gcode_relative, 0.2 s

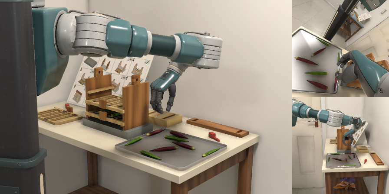R 465 -295 898, 3 1 -100, -72 69 -1, 21, tips 15 29 124, 24 65 126, 6 64 125, -10 40 66, -21 39 59. Base. Camera -1066 -552 1342, 95 20 -25, 21 -98 0

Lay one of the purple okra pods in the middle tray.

G91 G1 X24.9 Y-24.4 Z-31.9 A-0.2 B1.0 C1.9 S20.8
